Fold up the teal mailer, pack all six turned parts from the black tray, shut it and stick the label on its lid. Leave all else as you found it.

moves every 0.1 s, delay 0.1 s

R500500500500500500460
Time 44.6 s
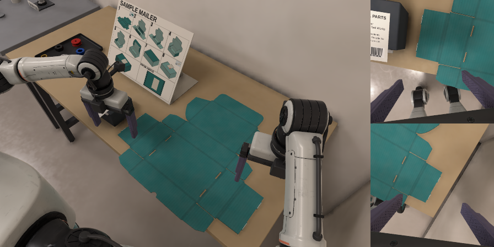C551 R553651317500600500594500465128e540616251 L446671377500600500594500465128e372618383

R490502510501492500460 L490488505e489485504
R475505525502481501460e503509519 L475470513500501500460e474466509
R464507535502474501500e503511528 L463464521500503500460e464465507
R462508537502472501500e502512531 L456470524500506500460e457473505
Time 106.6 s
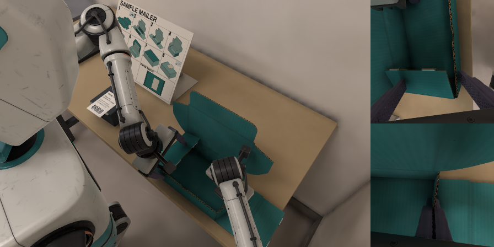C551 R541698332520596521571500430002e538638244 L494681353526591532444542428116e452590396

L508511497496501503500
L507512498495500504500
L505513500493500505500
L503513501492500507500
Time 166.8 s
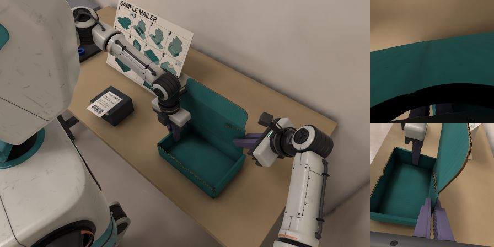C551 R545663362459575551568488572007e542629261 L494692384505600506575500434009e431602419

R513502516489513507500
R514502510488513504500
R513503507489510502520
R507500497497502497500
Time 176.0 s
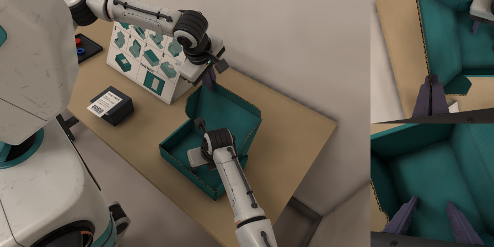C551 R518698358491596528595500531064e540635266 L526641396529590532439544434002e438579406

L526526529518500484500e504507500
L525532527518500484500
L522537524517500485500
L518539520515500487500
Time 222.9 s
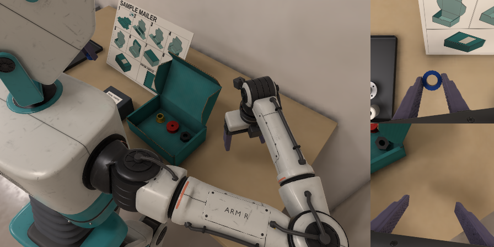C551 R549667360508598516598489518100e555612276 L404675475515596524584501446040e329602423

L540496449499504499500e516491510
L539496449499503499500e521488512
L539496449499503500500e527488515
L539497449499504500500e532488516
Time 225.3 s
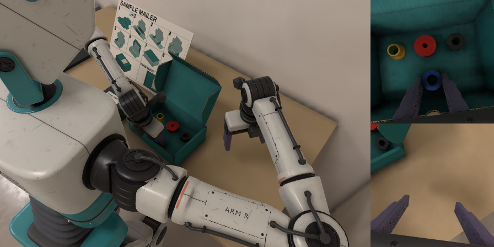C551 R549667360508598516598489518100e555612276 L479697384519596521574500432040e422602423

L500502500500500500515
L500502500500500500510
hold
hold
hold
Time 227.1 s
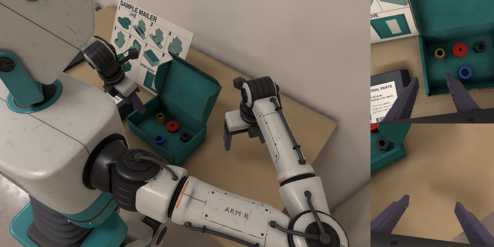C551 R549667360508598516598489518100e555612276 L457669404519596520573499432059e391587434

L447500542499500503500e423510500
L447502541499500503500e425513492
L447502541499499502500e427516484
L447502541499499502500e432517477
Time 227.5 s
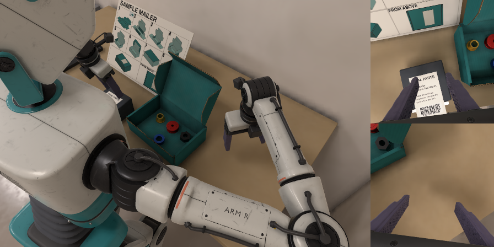C551 R549667360508598516598489518100e554612276 L432669424517597518573499432059e349593432

L446502541499500503500
L447503541499500503500
L447502542499499502500
L446502542499499503500
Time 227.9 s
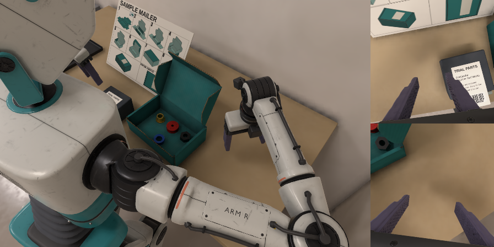C551 R549667360508598516598489518100e555612276 L412670439515598516573499432059e329599422

L446502541499500503500
L447503541499500502500
L447503542499500502500
L447502542499500503500
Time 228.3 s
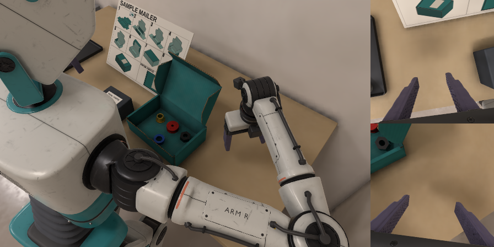C551 R549667360508598516598489518100e555612276 L389670457514598513573499432059e316607410

L447502541499499503500
L446503541499499502500
L447507541499500502500
L449512541499500502500
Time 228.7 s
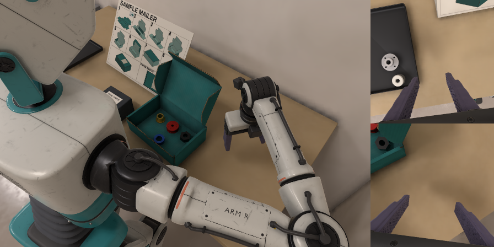C551 R549667360508598516598489518100e555612276 L363672477512599510573498432059e314608408

Re501500500 L454525538e509495512
L462535533
L477524521
L491510507501500502500
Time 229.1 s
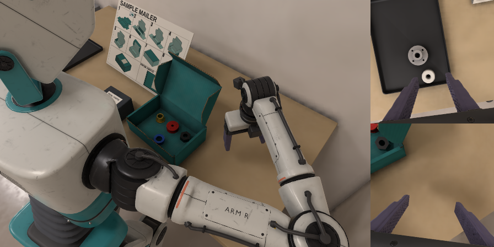C551 R549667360508598516598489518100e555612276 L348683490511599509573498432059e318607413

hold
hold
hold
hold
L500518500
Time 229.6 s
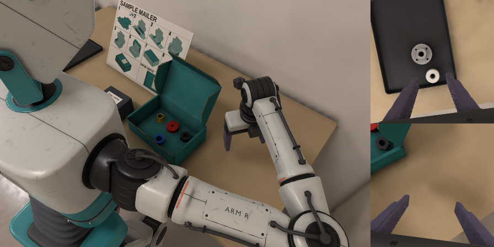C551 R549667360508598516598489518100e555612276 L347683491510599510573500432059e318607413

L500535500
L500533500
L500522500
L500512500
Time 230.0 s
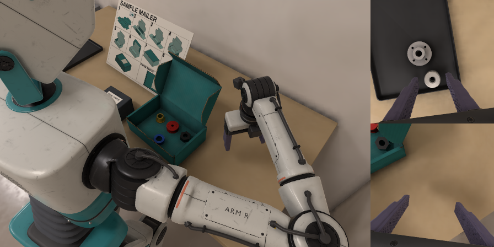C551 R549667360508598516598489518100e555612276 L348694491509599510573500432059e320609414

L500506500500500500460
L500502500500500500460
L500500500500500500460
hold
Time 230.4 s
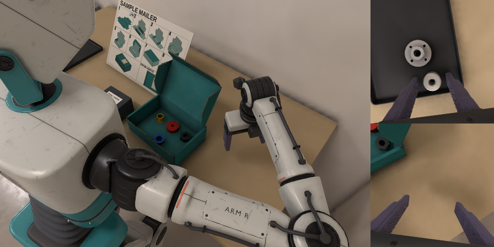C551 R549667360508598516598489518100e555612276 L348697491509599510573500432059e320610415

hold
L500500500500500500460
hold
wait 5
L500488500
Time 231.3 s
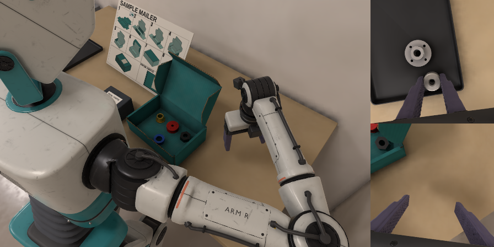C551 R549667360508598516598489518100e555612276 L348697491509599510573500432034e320610415

L501475499
L506460495
L514453489
L529466477
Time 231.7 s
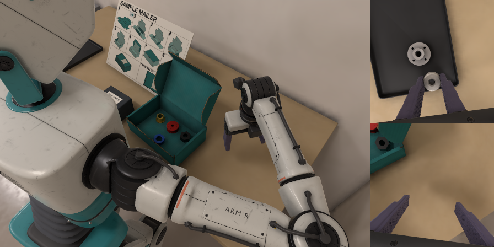C551 R549667360508598516598489518100e555612276 L349687490510599510573500432034e318608413

L542484465
L549493460
L550496460
L550497460
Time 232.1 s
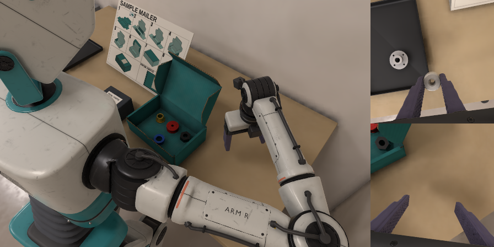C551 R549667360508598515598489518100e555612276 L368676475509599511574501432034e315608409

Re501500500 L551497459499500499500e506493507
L551497459e512490512
Re500499500 L551496460
L551497459
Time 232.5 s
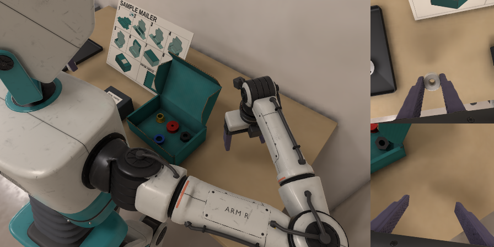C551 R549667360508598515598489518100e555612276 L387675460509599511574501432034e317606412

L551497459
L550497459
L550496459
L550496459e547484526
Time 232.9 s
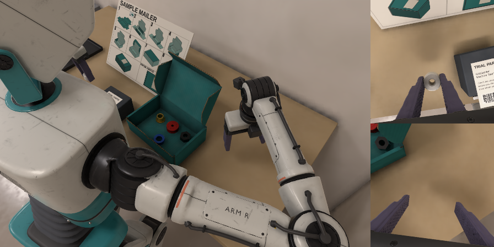C551 R549667360508598515598489518100e555612276 L411673440509599511574501433034e334598425

L551497460e553482524
Re500498500 L550497460e559483520
L550496460e562485516
L550496460e565486510
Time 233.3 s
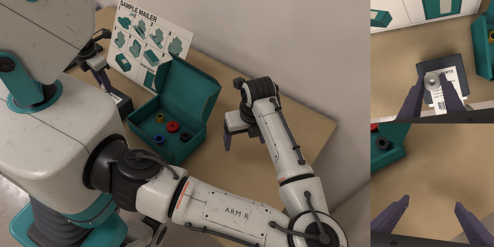C551 R549667360508598515598489518100e555612276 L431672425509599511574501432034e353592433

L550496460
L551496460
L550498459
L549502458e565496486
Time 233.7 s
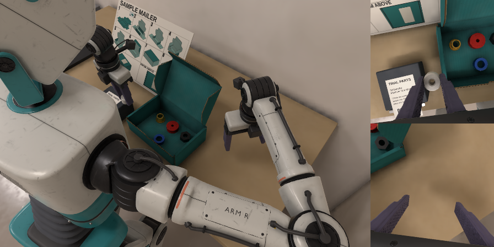C551 R549667360508598515598489518100e555612276 L455670405508599511574501432034e390587434

L548506458e563499480
L548508457e560504476
L547508457e556507472
L547509458e552509468
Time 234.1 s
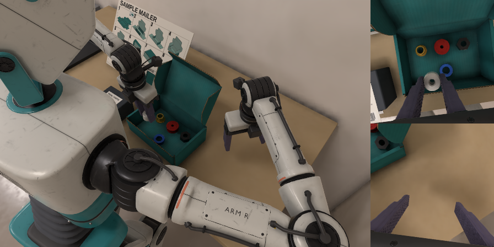C551 R549667360508598515598489518100e555612276 L474672389508599511574501432034e411587427

L544512461
L528524476
L510537492
L501542500
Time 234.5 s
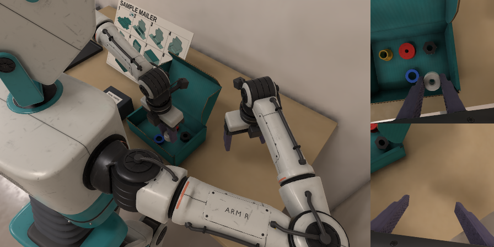C551 R549667360508598516598489518100e555612276 L491679373508599511574501432034e431592414

L500539501e506517498
L501528501e505511497
L500517501e503510499
L500509500
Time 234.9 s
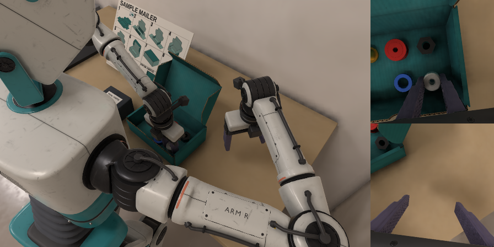C551 R549667360508598516598489518100e555612276 L491696373509599510574500432034e434601413

L500505500
L500503500
L500502501500500500514
L500502501500500500510
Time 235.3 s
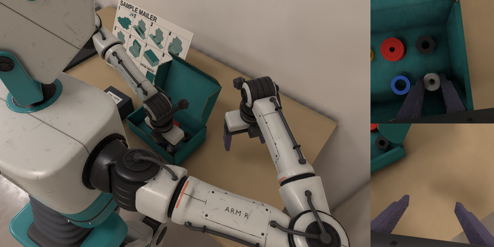C551 R549667360508598516598489518100e555611276 L491698373510599510574500432034e434602413

hold
hold
hold
hold
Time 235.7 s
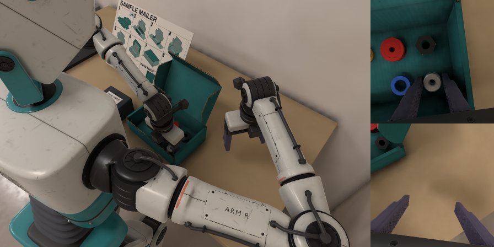C551 R549667360508598516598489518100e555611276 L491698373509599510574500432044e434602413

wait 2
L500486500
L500469500
L500453500
L496446503e488469503
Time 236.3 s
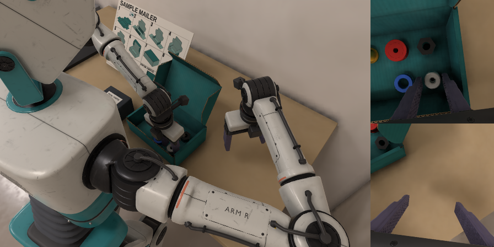C551 R549667360508598516598489518100e555611276 L491689373510599510574500432044e431596414

L480459518
L463479534
L455489542
L453491543
